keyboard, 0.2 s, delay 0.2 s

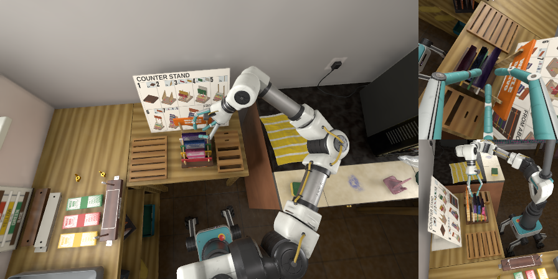R -41 662 306, -51 86 -6, -7 2 100, 32, tips 0 -22 200, 19 11 200, -19 11 199. Camera 890, 0 93 37, 100 0 0

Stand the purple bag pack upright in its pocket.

> d15 r34 w2 z18 thumb 0 -10 0 index 9 6 0 middle -9 5 0
